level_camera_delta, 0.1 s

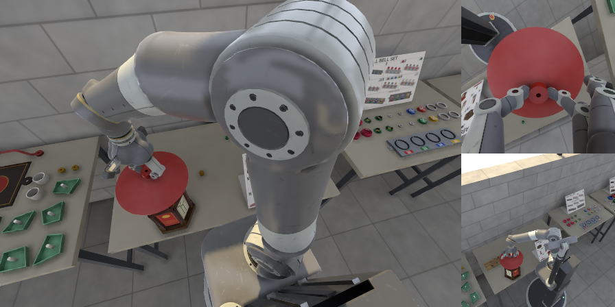R -277 535 312, -5 100 2, -94 -5 33, 31, tips 0 -28 175, 30 95 176, 0 26 177, -30 95 176. Base. Camera 1681, 0 81 58, 100 0 0

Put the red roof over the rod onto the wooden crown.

R498513493499500500485t500526490i500500500m500462482r500500500 B500500500
